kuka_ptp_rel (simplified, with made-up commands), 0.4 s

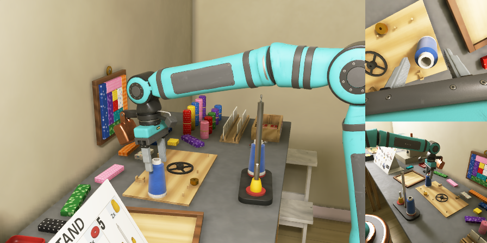R joints -6 6 98 0 83 -2, 685 62 111, -12 -2 -99, -13 99 0, 68. Base. Camera 30 867 572, 54 -78 -31, -82 -57 0

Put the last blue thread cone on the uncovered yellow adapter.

PTP_REL {A1 -0.01, A2 0.11, A3 0.70, A4 0.00, A5 -0.82, A6 0.01}
